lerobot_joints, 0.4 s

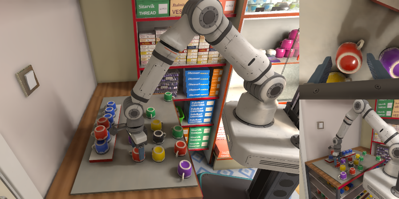R joints -23 43 105 1 32 -17, 546 208 858, -1 1 -100, 63 -77 -1, 68. Torso joints 539. Base. Camera 366 706 1441, 20 -83 -53, -98 -21 -4
{"j1.pos": -23.0, "j2.pos": 43.1, "j3.pos": 104.8, "j4.pos": 0.8, "j5.pos": 32.3, "j6.pos": -17.1, "grip.pos": 62, "t1.pos": 538.8, "forward.pos": 0.0, "left.pos": 0.0, "turn_left.pos": 0.0}

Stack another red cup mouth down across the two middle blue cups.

{"j1.pos": -23.1, "j2.pos": 43.9, "j3.pos": 104.9, "j4.pos": 0.1, "j5.pos": 31.4, "j6.pos": -16.5, "grip.pos": 62, "t1.pos": 538.8, "forward.pos": 0.2, "left.pos": 0.0, "turn_left.pos": 0.0}
